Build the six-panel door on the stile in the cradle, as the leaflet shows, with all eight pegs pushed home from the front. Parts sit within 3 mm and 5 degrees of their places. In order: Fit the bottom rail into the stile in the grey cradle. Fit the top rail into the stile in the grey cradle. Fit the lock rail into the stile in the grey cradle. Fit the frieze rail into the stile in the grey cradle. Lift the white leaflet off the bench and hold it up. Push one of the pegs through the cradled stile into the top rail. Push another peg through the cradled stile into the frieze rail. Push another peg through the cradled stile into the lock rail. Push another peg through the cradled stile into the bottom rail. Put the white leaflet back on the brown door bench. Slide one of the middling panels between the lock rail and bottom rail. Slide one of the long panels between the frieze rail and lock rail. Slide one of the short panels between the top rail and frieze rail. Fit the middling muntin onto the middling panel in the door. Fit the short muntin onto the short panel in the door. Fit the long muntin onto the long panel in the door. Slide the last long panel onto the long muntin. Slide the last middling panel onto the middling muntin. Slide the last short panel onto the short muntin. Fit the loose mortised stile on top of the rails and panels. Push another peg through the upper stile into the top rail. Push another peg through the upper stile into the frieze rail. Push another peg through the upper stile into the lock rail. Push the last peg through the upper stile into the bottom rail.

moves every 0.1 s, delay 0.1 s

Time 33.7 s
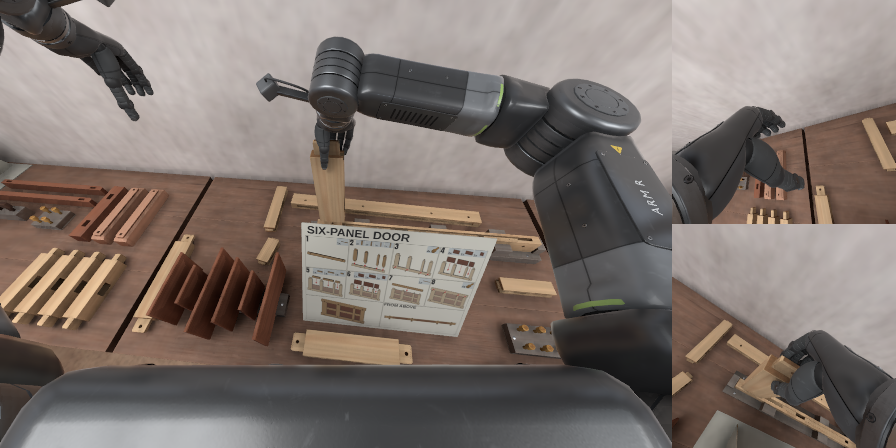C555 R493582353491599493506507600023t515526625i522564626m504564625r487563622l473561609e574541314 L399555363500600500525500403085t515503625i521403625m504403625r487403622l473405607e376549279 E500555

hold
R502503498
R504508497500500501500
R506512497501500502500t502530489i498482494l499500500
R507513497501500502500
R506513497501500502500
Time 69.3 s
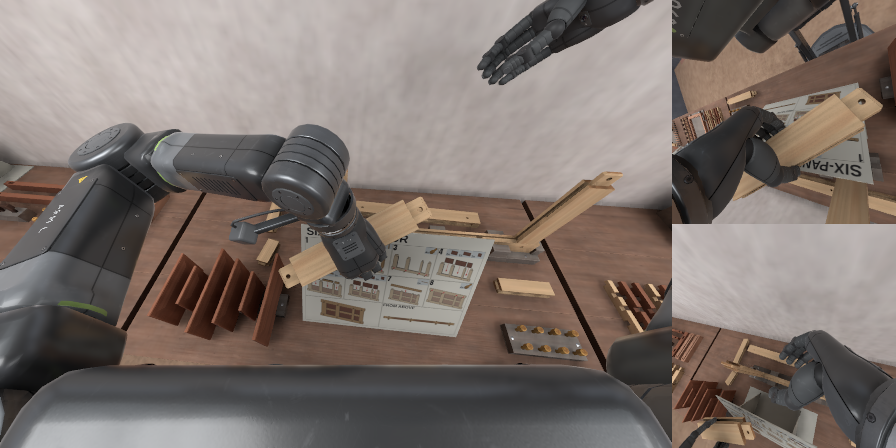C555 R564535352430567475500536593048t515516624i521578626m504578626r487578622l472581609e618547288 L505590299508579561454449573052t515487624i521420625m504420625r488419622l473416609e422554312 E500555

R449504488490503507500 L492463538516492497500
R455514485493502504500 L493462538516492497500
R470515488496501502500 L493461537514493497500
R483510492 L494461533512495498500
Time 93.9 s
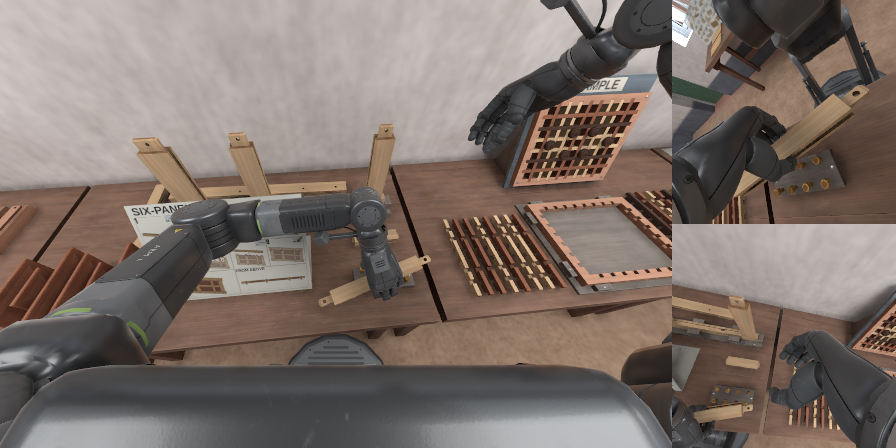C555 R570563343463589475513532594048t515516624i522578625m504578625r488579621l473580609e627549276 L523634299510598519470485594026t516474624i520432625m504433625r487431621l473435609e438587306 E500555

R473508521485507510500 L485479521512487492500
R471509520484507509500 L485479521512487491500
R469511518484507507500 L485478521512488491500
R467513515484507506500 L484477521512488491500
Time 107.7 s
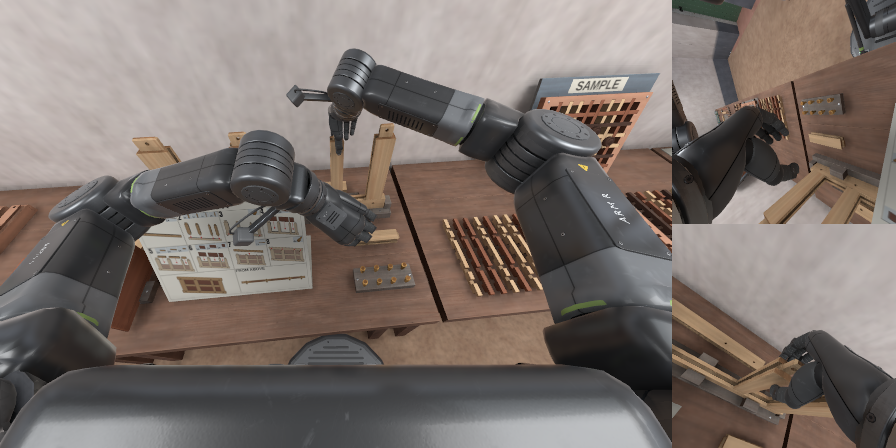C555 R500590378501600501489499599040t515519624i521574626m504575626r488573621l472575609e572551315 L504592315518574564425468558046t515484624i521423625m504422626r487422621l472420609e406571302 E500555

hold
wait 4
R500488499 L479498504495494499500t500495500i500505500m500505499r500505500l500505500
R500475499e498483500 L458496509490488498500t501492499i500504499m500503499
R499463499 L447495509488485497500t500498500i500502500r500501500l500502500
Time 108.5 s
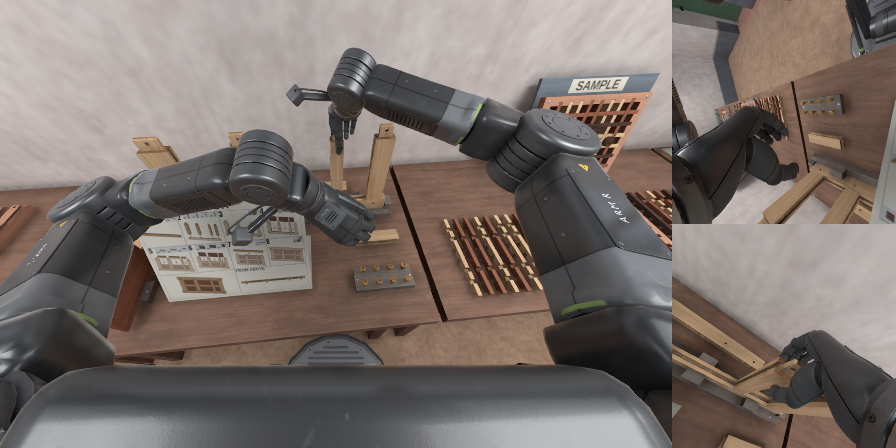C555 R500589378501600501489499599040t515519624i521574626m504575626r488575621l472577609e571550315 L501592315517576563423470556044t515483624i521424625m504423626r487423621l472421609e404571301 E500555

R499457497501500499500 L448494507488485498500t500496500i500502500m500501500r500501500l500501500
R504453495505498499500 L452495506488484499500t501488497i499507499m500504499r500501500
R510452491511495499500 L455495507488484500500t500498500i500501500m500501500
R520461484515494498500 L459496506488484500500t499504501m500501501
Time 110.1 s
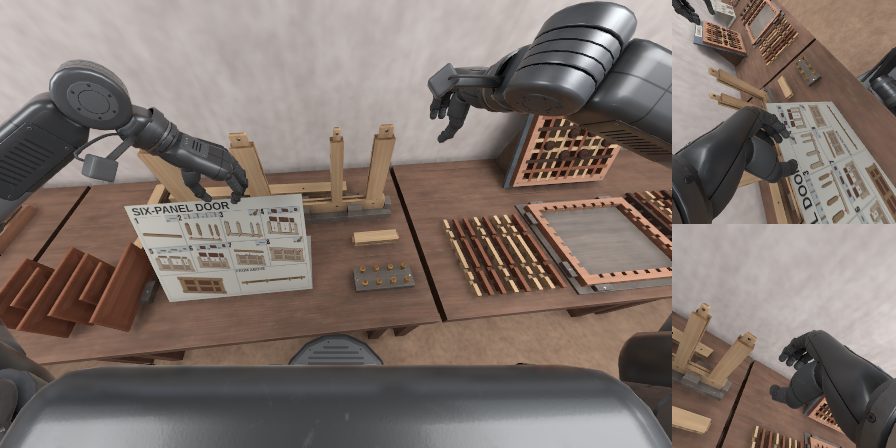C555 R552559349502596529497471596040t515519624i521574626m504575626r488575621l472577609e623541281 L438586326480598504404482478036t515478625i521428625m504428625r487427621l472425609e372559271 E500555

R552498477488513503500 L483499510493482503500
R552497477488513502500 L484499510493482503500e502494505
R551496478488512502500 L486499510493482503500e502495505
R551496478489511502500 L487499510494482503500e503495506
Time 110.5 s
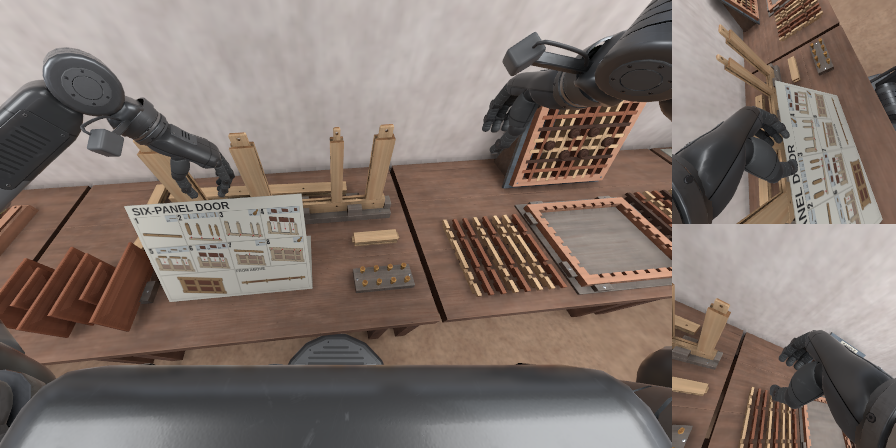C555 R571559340501599515513485598040t515519624i521574626m504575626r488575621l472577609e631542267 L431585329478597490412476459036t515478625i521428625m504428625r487427621l472425609e372558272 E500555

R551495477491509501500 L489500510494482503500
R550494477495506500500 L490501510494482503500
R545494478 L491501511495481503500
R528496485 L493500511495481503500
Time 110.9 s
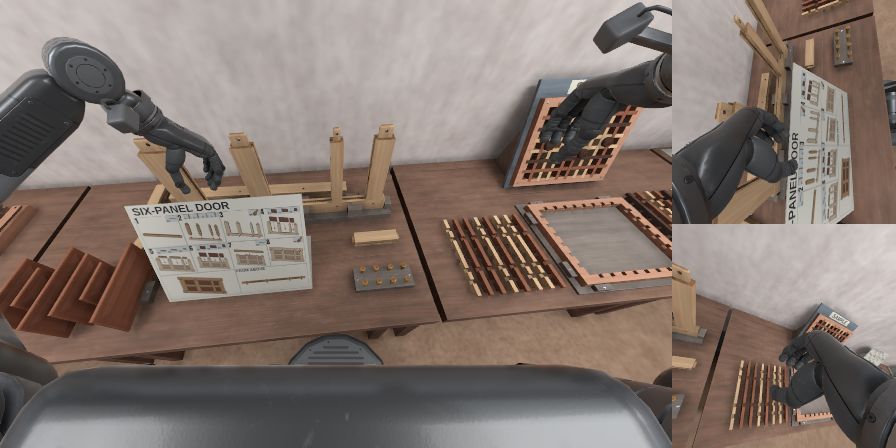C555 R595556329500600501528499596040t515519624i521574626m504575626r488575621l472577609e636543253 L426585333479594473428467439036t515478625i521428625m504428625r487427621l472425609e374556274 E500555

R510499494 L494501511495481503500
L495502512496481503500
L496502512496481502500
L499502511496481502500
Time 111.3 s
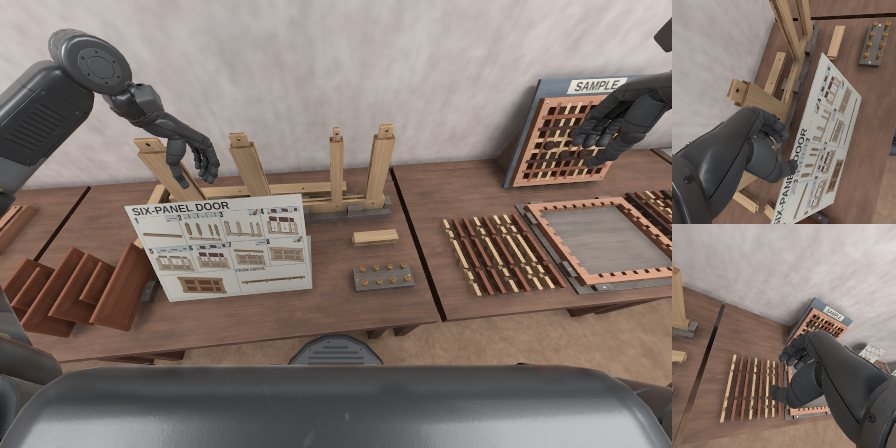C555 R602555326500600501529499596040t515519624i521574626m504575626r488575621l472577609e637545247 L423584337483591463446460426036t515478625i521428625m504428625r487427621l472425609e376556278 E500555

L500502511496481502500
L501503511497481502500
L502504511497480501500
L504505509497480501500
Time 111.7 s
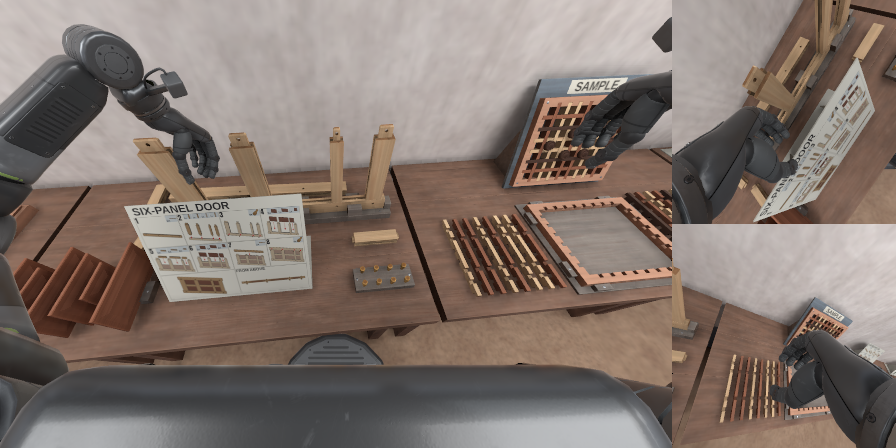C555 R602555326501600500529499596040t515519624i521574626m504575626r488575621l472577609e637545247 L423585342494588454472454416036t515478625i521428625m504428625r487427621l472425609e378556282 E500555

L505508507498481501500
L505519498499488501500
L505528489499494500500e493507490
L503523488
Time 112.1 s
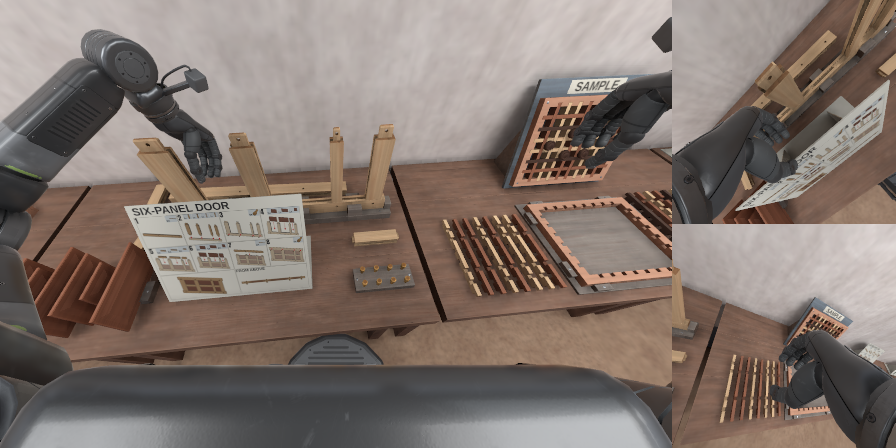C555 R602555326501600500529499596040t515519624i521574626m504575626r488575621l472577609e637544247 L425587344504587451493451413036t515478625i521428625m504428625r487427621l472425609e380557284 E500555

L500509494500500500500
L500501499
hold
hold
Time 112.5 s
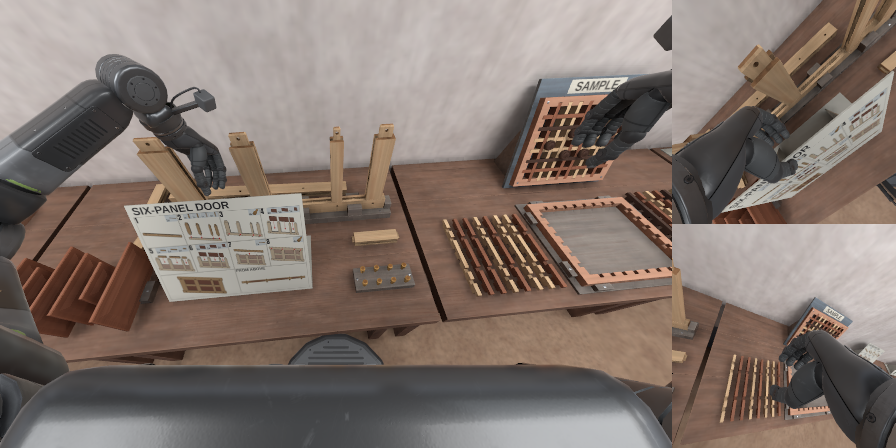C555 R602555326501600500529499596040t515519624i521574626m504575626r488575621l472577609e637544247 L426594341505587450495450413036t515478625i521428625m504428625r487427621l472425609e378558281 E500555

hold
hold
L500510496
L501519491
L501524488
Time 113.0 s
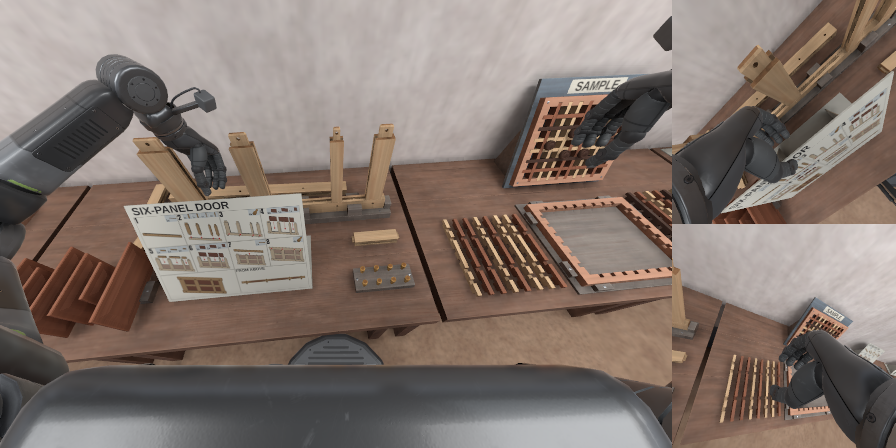C555 R602555326501600500529499596040t515519624i521574626m504575626r488575621l472577609e637544247 L426595341505587450495450413036t515478625i521428625m504428625r487427621l472425609e378558281 E500555

L501523487501500500500
L501519490
L500512493
L500505497
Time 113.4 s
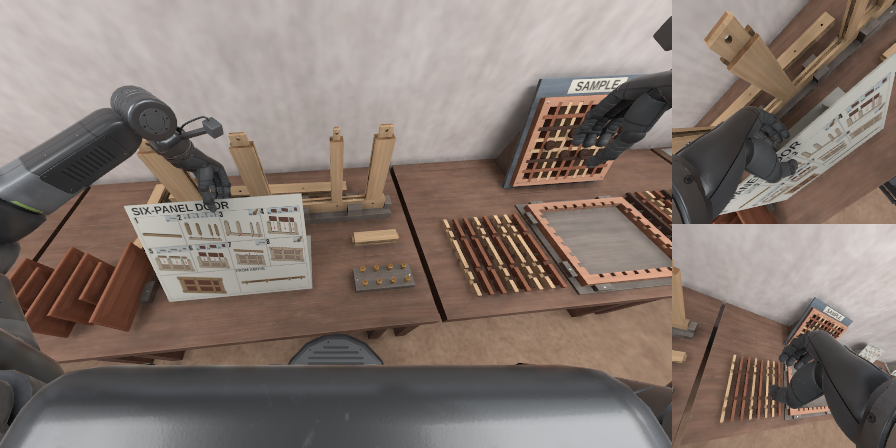C555 R602555326501600500529499596040t515519624i521574626m504575626r488575621l472577609e637544247 L427604336505587451495451413036t515478625i521428625m504428625r487427621l472425609e376561277 E500555

hold
L500501500
Lt500497500i500502500m500503500r500503500l500503500
Lt500494500i500504500m500505500r500505500l500506500
Li500504500m500505500
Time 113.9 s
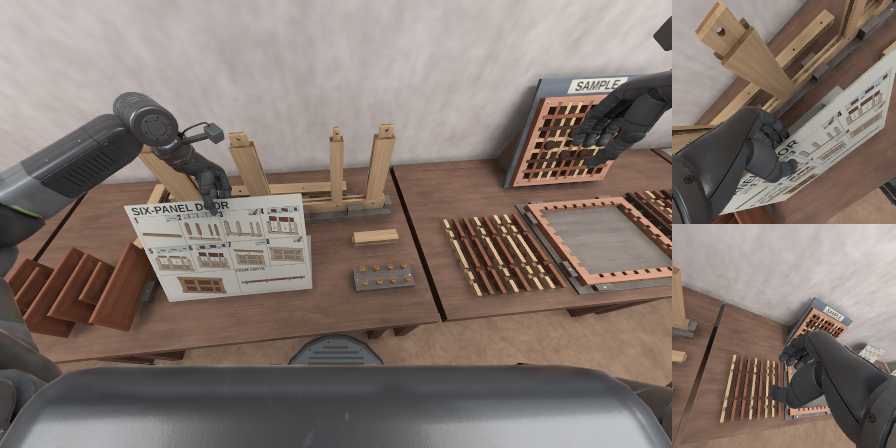C555 R602555326501600500529499596040t515519624i521574626m504575626r488575621l472577609e637544247 L427605335505587451495451413033t515477625i521429625m504429625r487429621l472427609e375562276 E500555

Lt500495500i500504500m500505500r500505500l500505500
Lt500495500i500504500m500505500r500505500l500505500
Lt500495500i500504500m500505500r500505500l500505500
Lt500496500i500504500m500505500r500505500l500505500
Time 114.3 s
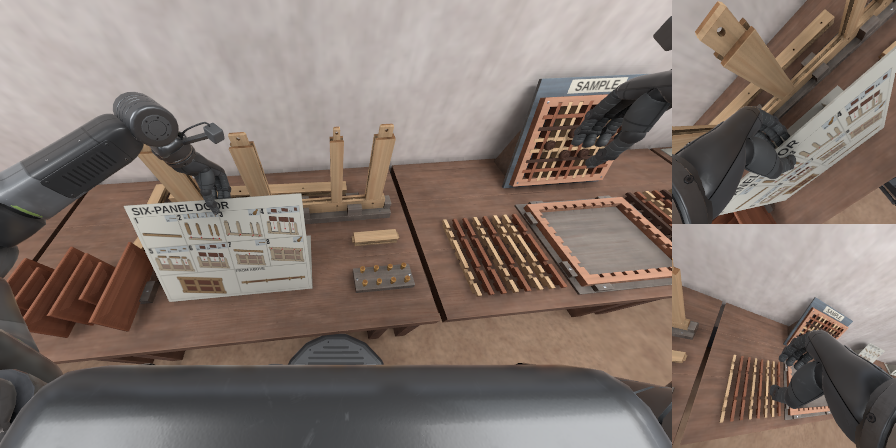C555 R602555326501600500529499596040t515519624i521574626m504575626r488575621l472577609e637544247 L427605335505587451495451413022t515471625i521434625m504435626r487434621l472433609e375562276 E500555

Lt500495500i500505500m500505500r500505500l501505500
Lt500495500i500505500m500506500r500505500l501505500
Lt500495500i500505500m500506500r500505500l500505500
Lt500495500i500505500m500506500r500505500l500504500
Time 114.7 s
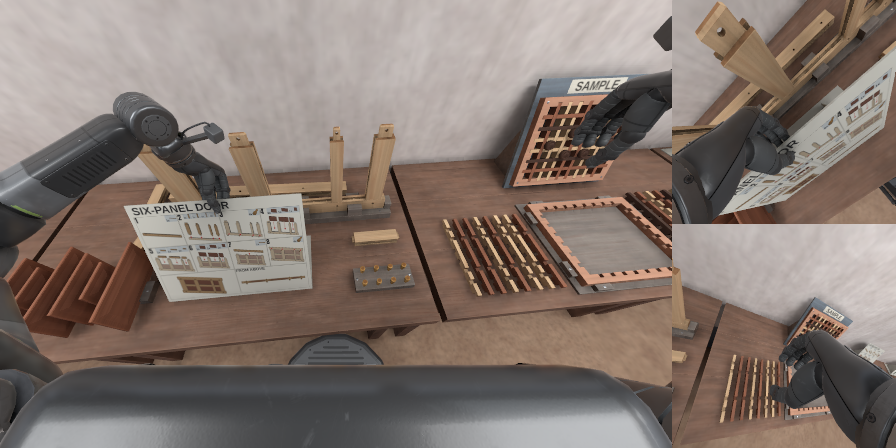C555 R602555326501600500529499596040t515519624i521574626m504575626r488575621l472577609e637544247 L427605335505587451495451413009t515465625i521439625m504442626r487441621l473439609e375562276 E500555

Lt500495500i500505500m500506500r500505500l500504500
Lt500500499i500505500r500505500l500505500
Li500505500r500504500
Lt500491498i499502499m500502499r500506500l500506500
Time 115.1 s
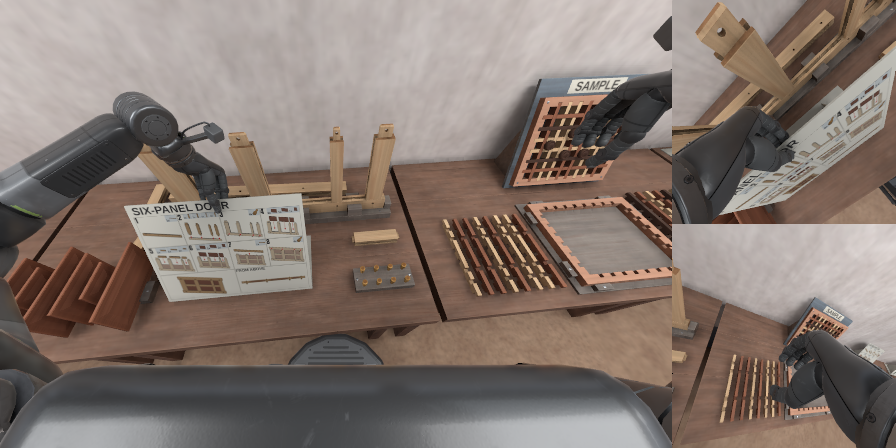C555 R602555326501600500529499596040t515519624i521574626m504575626r488575621l472577609e637544247 L427605335505587451495451413001t515463625i521446626m504448626r487448622l472446609e375562276 E500555

Lt502479493i499507496m500505497
Lt503470488i499511494m500507496
Lt503470486i499513494m501508495r501505498
hold
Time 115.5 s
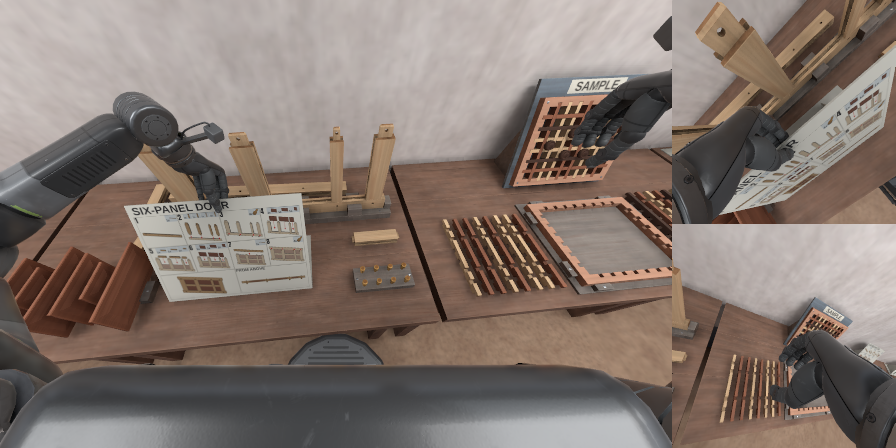C555 R602555326501600500529499596040t515519624i521574626m504575626r488575621l472577609e637544247 L427605335505587451495451413000t515460624i521446625m503449626r487451622l472451609e375562276 E500555

Lm501509495
L500498494502499500500t503472487
L501493483507499501500
L502489474511499501500
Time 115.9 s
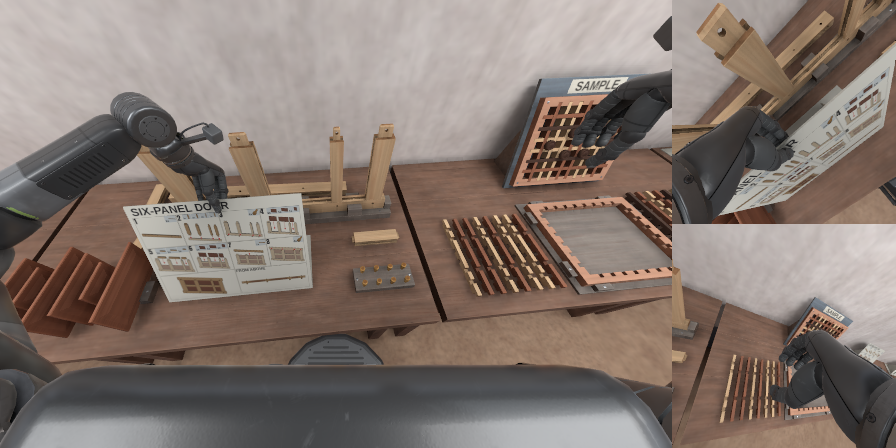C555 R602555326501600500529499596040t515519624i521574626m504575626r488575621l472577609e637544247 L427604334505588452495453412000t515459624i520446625m504449626r487451622l472451609e375562275 E500555

L502488470512500501500
L502489470512500501500
L503490470512500501500
L503489473510499501500
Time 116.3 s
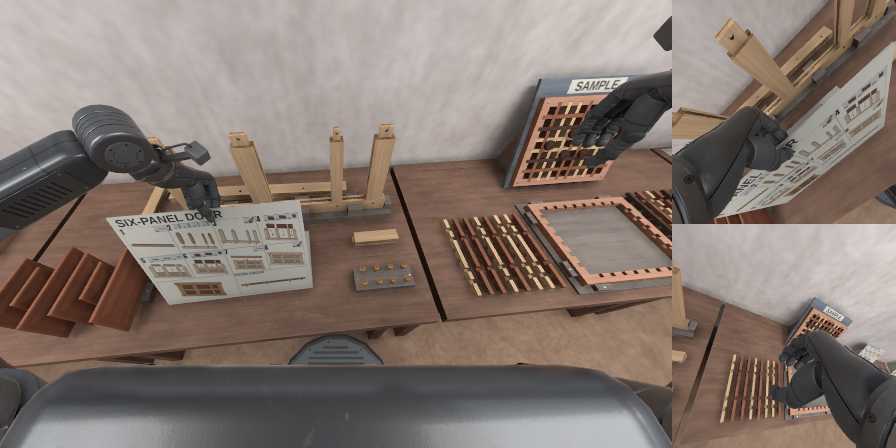C555 R602555326501600500529499596040t515519624i521574626m504575626r488575621l472577609e637544247 L428600323503595469496469405000t515459624i520446625m503449626r487451622l472451609e368558263 E500555

L502488480507499501500
L499489483504500500500
L496492479
L493495473500500500500t501473487i500516493r501502498
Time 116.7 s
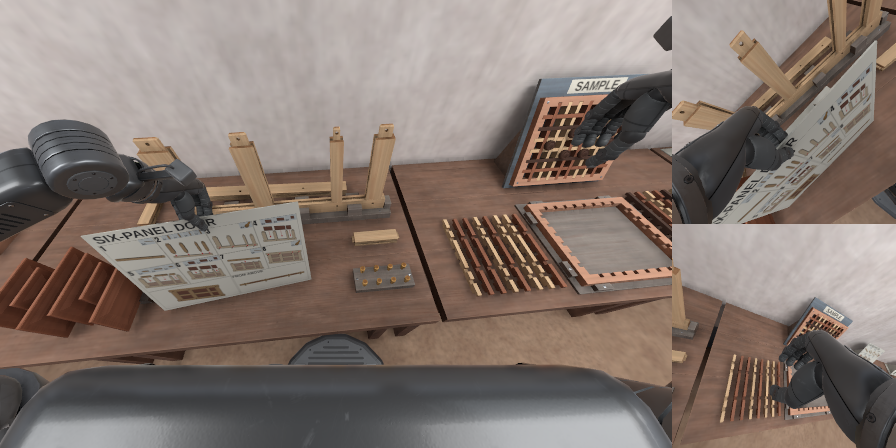C555 R602555326501600500529499596040t515519624i521574626m504575626r488575621l472577609e637544247 L429596315503597478497478403000t516459624i520445625m503449625r487453622l472451609e365554254 E500555

L491497468
L491499467
L493500476
hold
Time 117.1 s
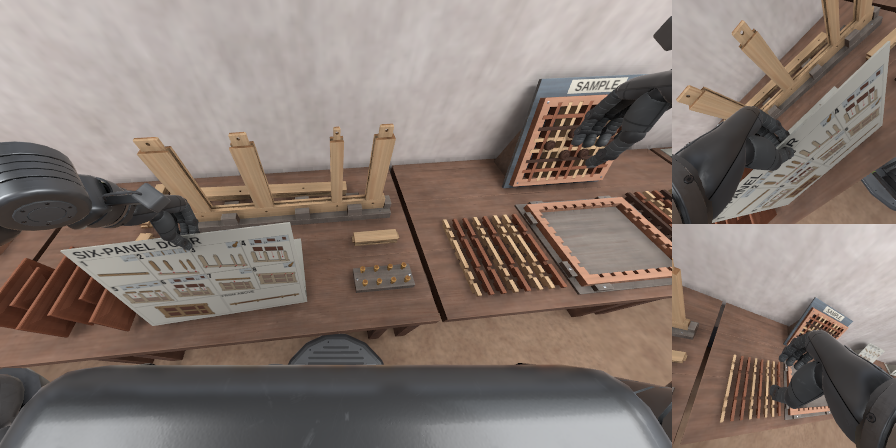C555 R602555326501600500529499596040t515519624i521574626m504575626r488575621l472577609e637544247 L426594303503598478497478402000t516459624i523446625m503449625r487452621l472451609e363549240 E500555

L499500499
hold
hold
hold
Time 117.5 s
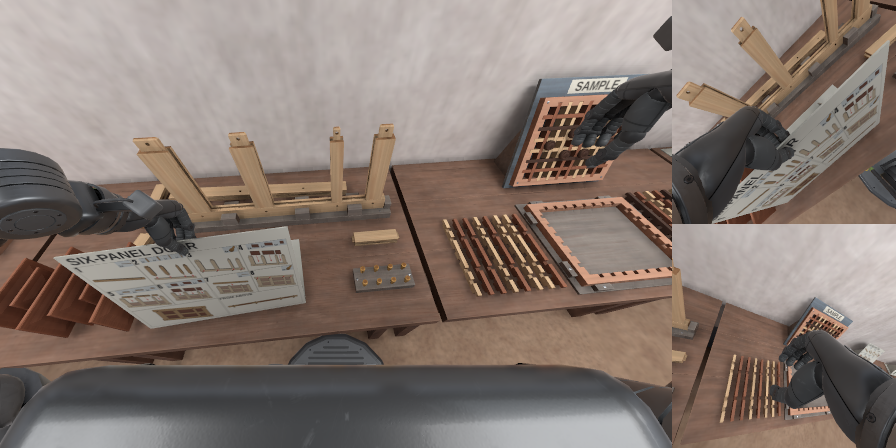C555 R602555326501600500529499596040t515519624i521574626m504575626r488575621l472577609e637544247 L425594300503597478497478403000t516459624i523445625m503449625r488452621l472451609e362547236 E500555

hold
hold
hold
L500501501t499473487r501504498
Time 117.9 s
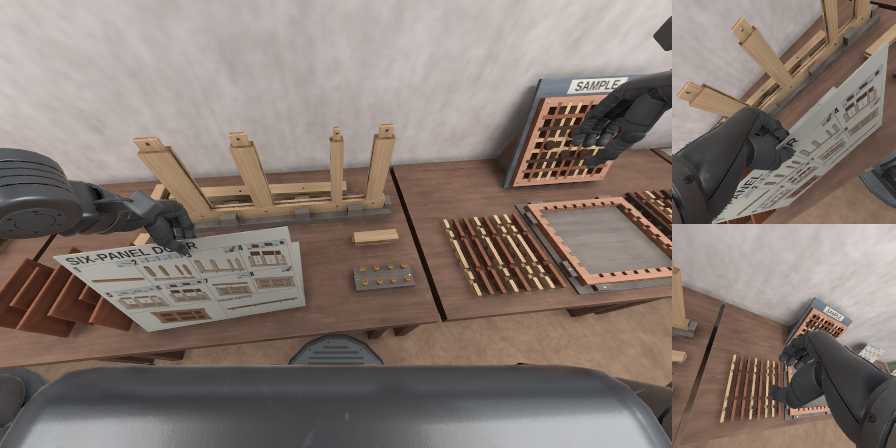C555 R602555326501600500529499596040t515519624i521574626m504575626r488575621l472577609e637544247 L425594300503597478497478403000t516459624i523445625m503449625r488452621l472451609e362547236 E500555

hold
L500500501
hold
hold
